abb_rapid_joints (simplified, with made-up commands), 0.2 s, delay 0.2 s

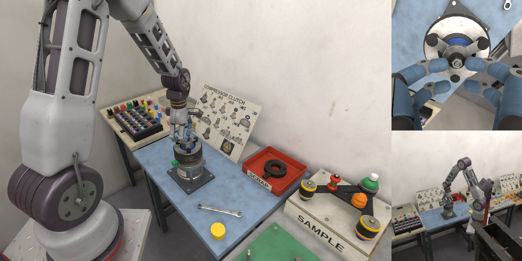R joints 24 25 122 1 32 167, 660 -186 207, 1 0 -100, -98 21 0, 20, tips 18 -18 131, 18 18 131, -18 18 131, -18 -17 130. Torso joints 479. Base. Camera -16 -313 709, 82 9 -56, 7 -100 -6
MoveAbsJ [24.3,25.3,122.4,0.5,32.1,167.5], v10, fine, tool0;
g_MoveTo 20.4;
Set_thumb [18.1,-18.0,130.9];
Set_index [18.4,18.4,130.8];
Set_middle [-18.4,17.5,130.6];
Set_ring [-18.4,-17.0,130.3];
Set_torso [478.5];
Set_base [0.0,0.0,0.0];

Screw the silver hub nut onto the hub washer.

MoveAbsJ [25.2,24.3,124.2,0.4,31.3,126.4], v50, fine, tool0;
g_MoveTo 19.9;
Set_thumb [18.1,-18.7,130.9];
Set_index [18.4,18.6,130.8];
Set_middle [-18.4,17.7,130.6];
Set_ring [-18.4,-17.2,130.3];
